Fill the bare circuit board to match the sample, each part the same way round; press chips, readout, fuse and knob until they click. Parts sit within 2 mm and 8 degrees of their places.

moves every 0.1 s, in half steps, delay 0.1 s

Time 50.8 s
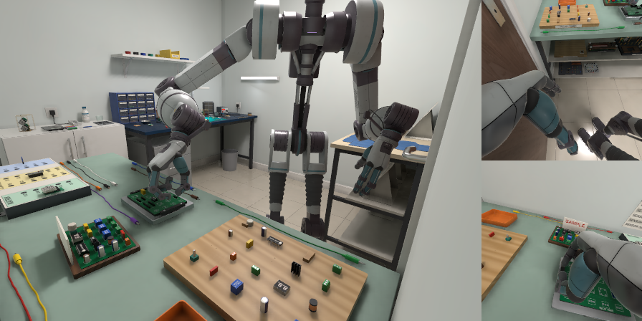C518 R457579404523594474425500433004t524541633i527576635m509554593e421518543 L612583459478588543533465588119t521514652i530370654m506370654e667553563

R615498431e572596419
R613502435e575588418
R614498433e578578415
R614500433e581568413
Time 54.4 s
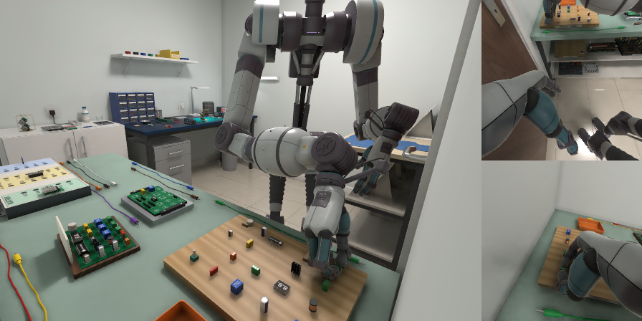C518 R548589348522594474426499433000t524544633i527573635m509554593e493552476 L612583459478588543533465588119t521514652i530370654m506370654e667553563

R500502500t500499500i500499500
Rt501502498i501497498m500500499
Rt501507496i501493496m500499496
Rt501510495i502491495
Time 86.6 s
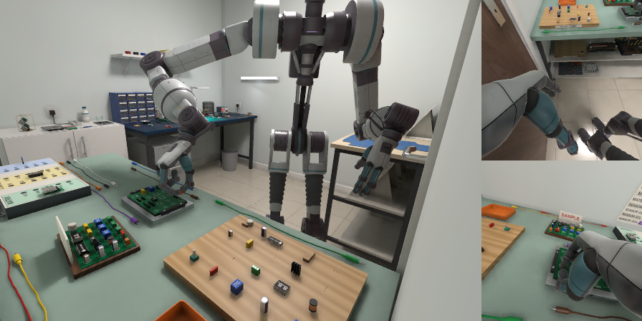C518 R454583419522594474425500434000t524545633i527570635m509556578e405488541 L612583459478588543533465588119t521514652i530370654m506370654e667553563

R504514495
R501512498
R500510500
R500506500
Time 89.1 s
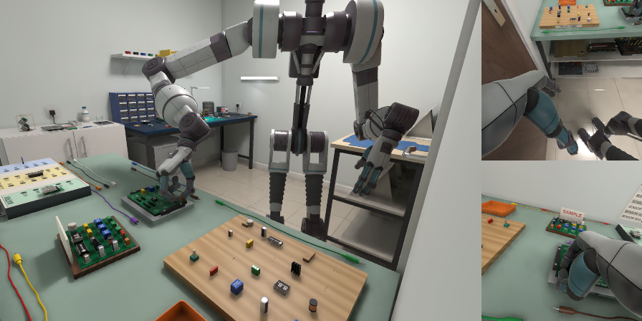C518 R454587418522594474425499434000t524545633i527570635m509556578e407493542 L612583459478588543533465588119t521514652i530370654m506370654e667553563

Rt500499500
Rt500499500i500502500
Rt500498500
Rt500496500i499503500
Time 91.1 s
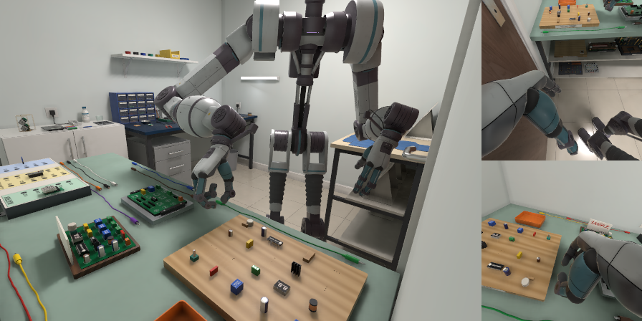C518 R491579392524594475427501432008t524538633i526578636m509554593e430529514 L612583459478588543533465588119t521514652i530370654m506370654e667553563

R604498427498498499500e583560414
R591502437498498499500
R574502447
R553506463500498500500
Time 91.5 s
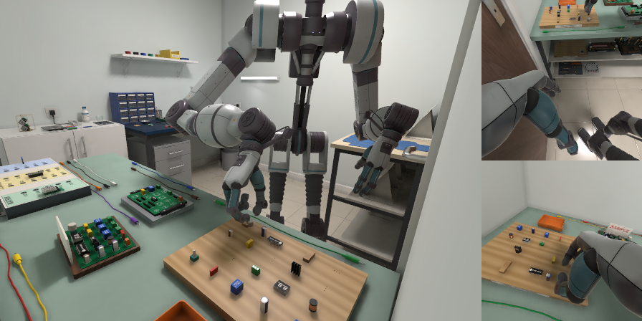C518 R510579377525594476428501431008t524538633i526578636m509554593e446539499 L612583459478588543533465588119t521514652i530370654m506370654e667553563

R538508474
R521512485
R513512490
R504508495
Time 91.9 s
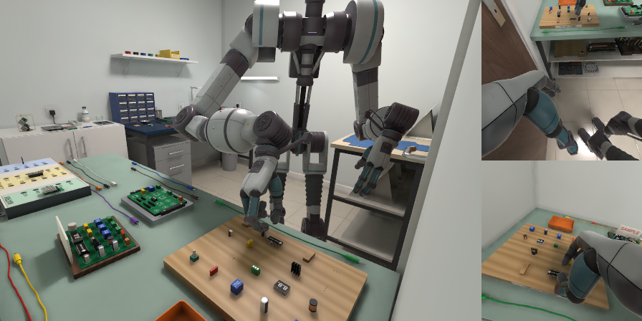C518 R518581373525594476429501430008t524538633i526578636m509554593e452542495 L612583459478588543533465588119t521514652i530370654m506370654e667553563

hold
hold
hold
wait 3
R508508490
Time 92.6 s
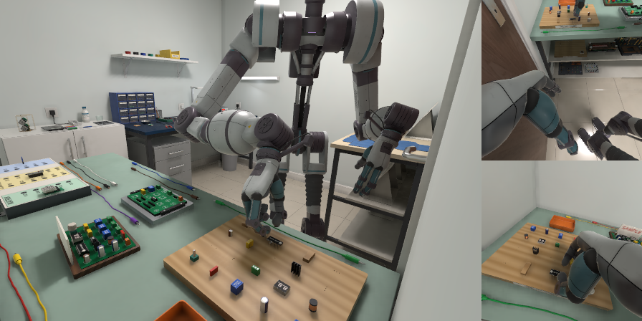C518 R518582372525594476429501430008t524538633i526578636m509554593e452542495 L612583459478588543533465588119t521514652i530370654m506370654e667553563

R516518481501502498500e518504481
R516522481
R510520487
R504520495
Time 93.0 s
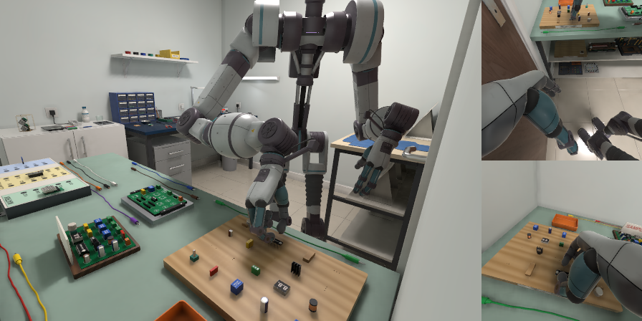C518 R521586369525594476428502431008t524538633i526578636m509554593e455543492 L612583459478588543533465588119t521514652i530370654m506370654e667553563

R502514501t500502501i500498500
R499510502t500505500i501495500
Rt500505500i501495500
Rt500504500i501495500
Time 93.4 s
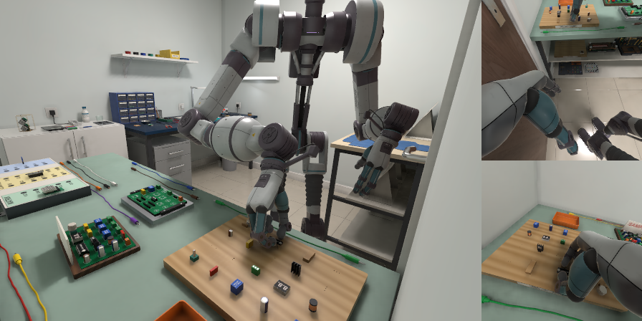C518 R521588369525594476428502431002t524542633i527574636m509554593e456544492 L612583459478588543533465588119t521514652i530370654m506370654e667553563

R501500498t500503500i500495500
Rt500500499i500498499
R500502500t501504496i501495496m500500497
Rt502508495i502491494m500499496
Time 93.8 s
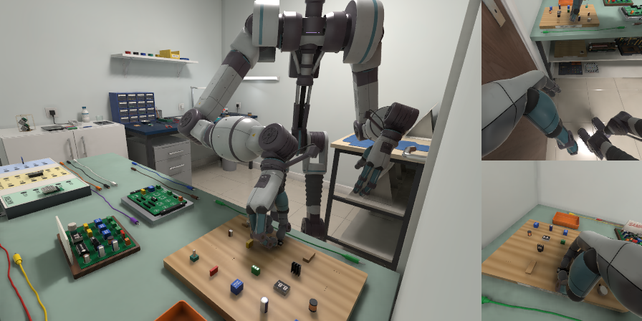C518 R521588369525594476428502431001t524542633i527572636m509554592e456544492 L612583459478588543533465588119t521514652i530370654m506370654e667553563

Rt502510495m500500496
Rt501511496i501490496m500500496
Rm500500496
Ri502490495m500500496
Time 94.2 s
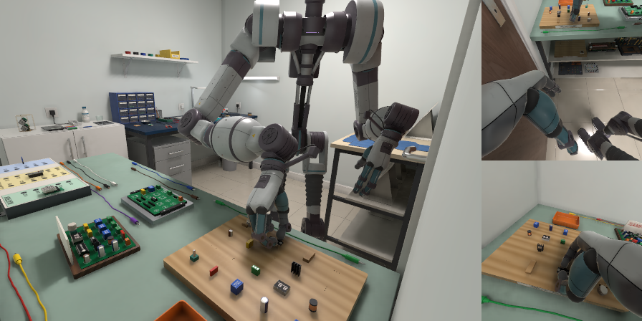C518 R521588369525594476428502431001t524542633i527572636m509554586e456544492 L612583459478588543533465588119t521514652i530370654m506370654e667553563

Rt501511495m500500496
hold
Rm500500496
R500502500
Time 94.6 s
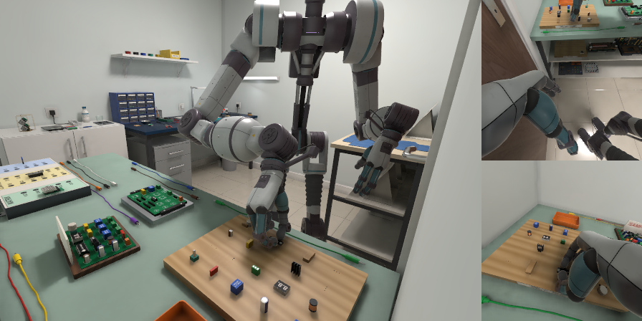C518 R521588369525594476428502431001t524542633i527572636m509554582e456544492 L612583459478588543533465588119t521514652i530370654m506370654e667553563

hold
Rm500502498
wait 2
R500500500
R500496500
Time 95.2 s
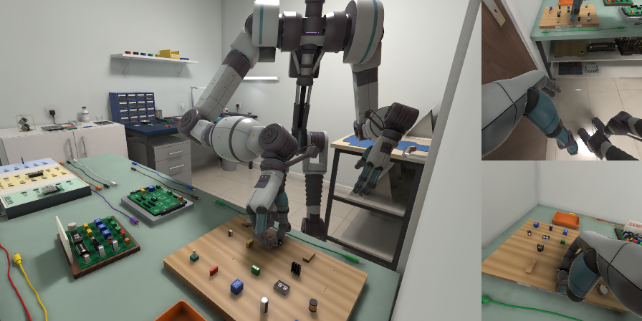C518 R521588369525594476428502431002t524542633i527572636m509556578e456544492 L612583459478588543533465588119t521514652i530370654m506370654e667553563

R500492500
R498484499
R493472502
R484462509
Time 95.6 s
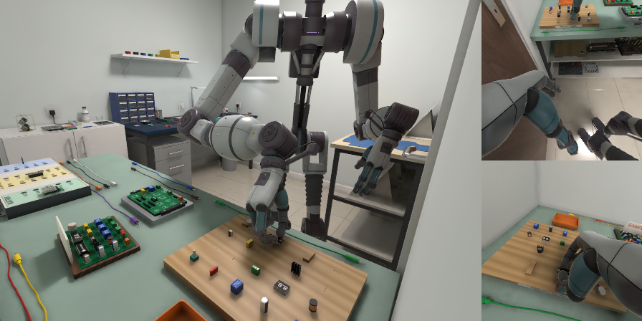C518 R520585369525594476428502431002t524542633i527572636m509556578e455543492 L612583459478588543533465588119t521514652i530370654m506370654e667553563

R457466522e456476519
R426480536e435466541
R396490547e415456564
R382496555e408448578
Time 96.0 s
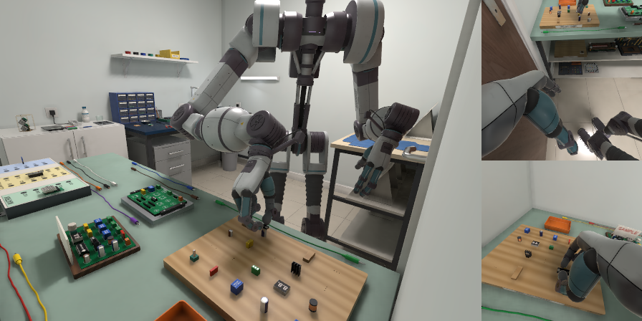C518 R507579375525594476428501431002t524542633i527572636m509556578e443537500 L612583459478588543533466588119t521514652i530370654m506370654e667553563

R374502560e407438586
R374500558e409426585
R374500558501498498500
R374502560
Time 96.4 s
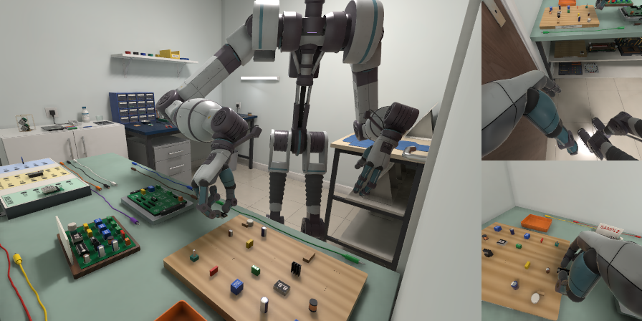C518 R481579387525594476428501430002t524542633i527572636m509556578e425522517 L612583459478588543533466588119t521514652i530370654m506370654e667553563

R374502560
R374500560e430390569
R372502560e434378560
R375500557e442374550
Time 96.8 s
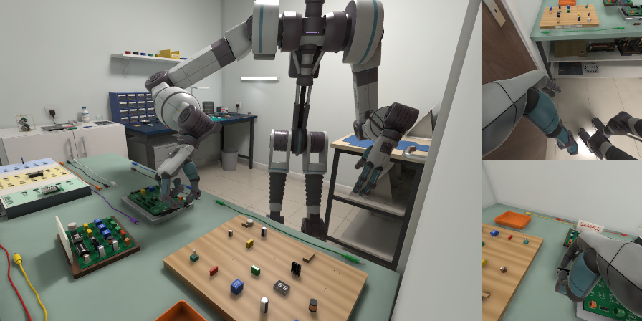C518 R455580399526594476429502430002t524542633i527572636m509556578e410500532 L612583459478588543533466588119t521514652i530370654m506370654e667553563

R392502550
R411500541
R434506532
R452508524
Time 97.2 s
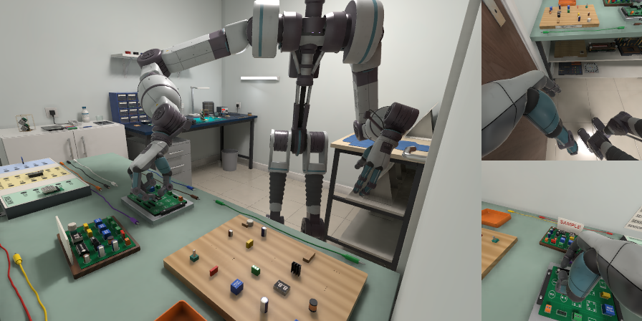C518 R437580408526593476429502430002t524542633i527572636m509556578e403481538 L612583459478588543533466588119t521514652i530370654m506370654e667553563

R468512516
R482510508
R492508503
hold
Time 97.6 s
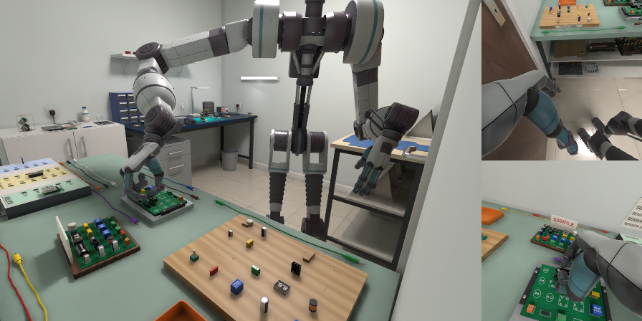C518 R432582410526594476429502430002t524542633i527572636m509556578e402478539 L612583459478588543533465588119t521514652i530370654m506370654e667553563

hold
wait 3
R500498500
hold
hold
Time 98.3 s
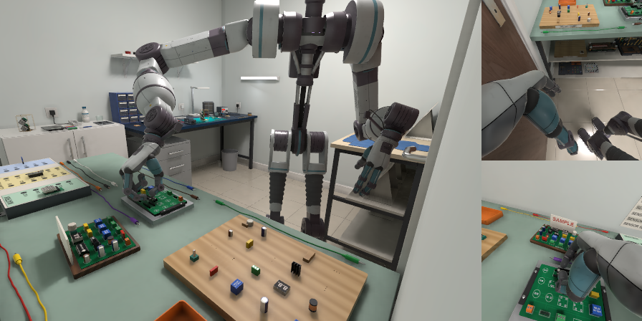C518 R432582410526594476429502430002t524542633i527572636m509556578e402478539 L612583459478588543533465588119t521514652i530370654m506370654e667553563

hold
R500500500500498500500
hold
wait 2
R504504495500504500500
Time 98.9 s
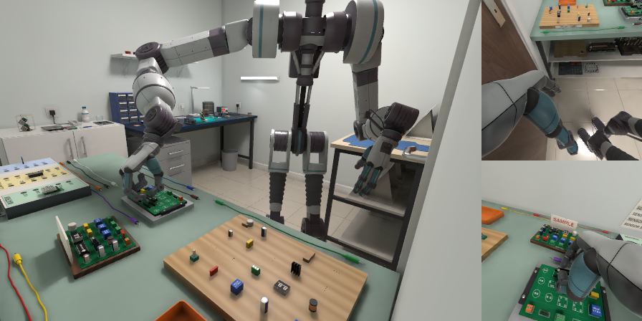C518 R432582410526594477429502429002t524542633i527572636m509556578e402478539 L612583459478588543533465588119t521514652i530370654m506370654e667553563

R507508492500506500500
R507512494
R501512498
R500510500
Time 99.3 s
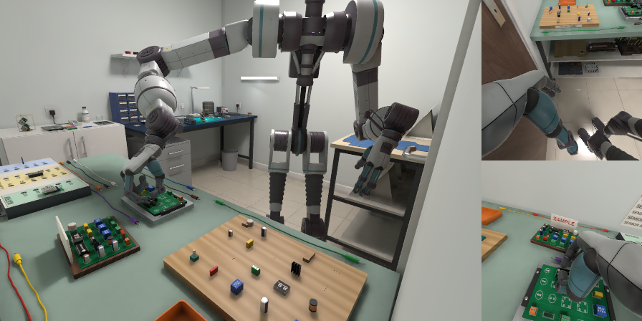C518 R433584409526594476428502431002t524542633i527572636m509556578e403482539 L612583459478588543533465588119t521514652i530370654m506370654e667553563

R500506500
R500504500
R500504500
R500504500
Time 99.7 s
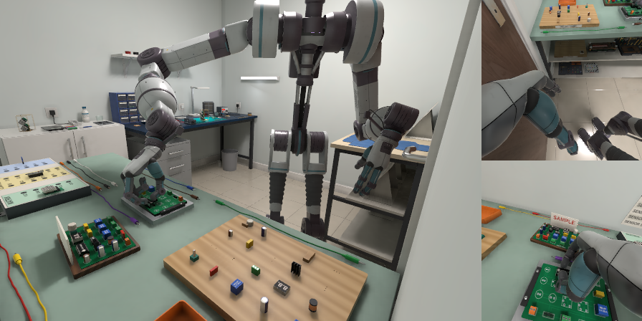C518 R433585409526594476428502431002t524542633i527572636m509556578e404483539 L612583459478588543533465588119t521514652i530370654m506370654e667553563

hold
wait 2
R500500500
R503500499
hold
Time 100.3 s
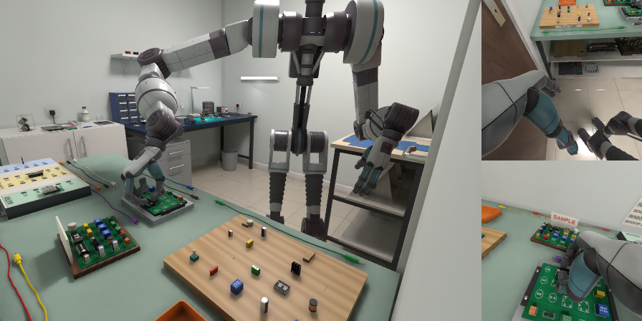C518 R433585409526594476428502431002t524542633i527572636m509556578e404484539 L612583459478588543533465588119t521514652i530370654m506370654e667553563

R503500497
hold
R503502497
hold
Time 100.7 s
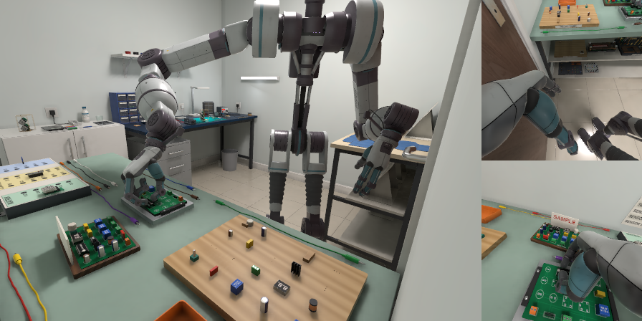C518 R433585409526594476428502431002t523542633i527572636m509556578e404484539 L612583459478588543533465588119t521514652i530370654m506370654e667553563

hold
R503504499
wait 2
R503502499
R502500501
R503500499
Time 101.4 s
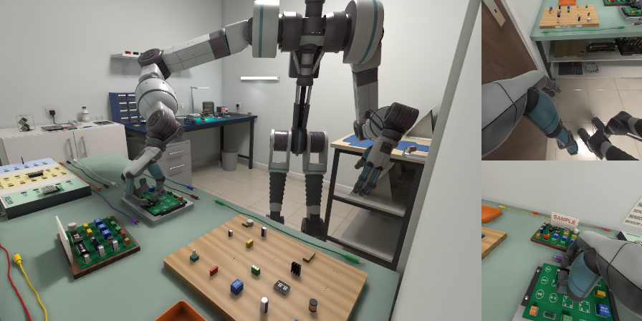C518 R433585409526594476428502431002t523542633i527572636m509556578e404484539 L612583459478588543533465588119t521514652i530370654m506370654e667553563

R506500496
Rt503511495
R506500496
hold
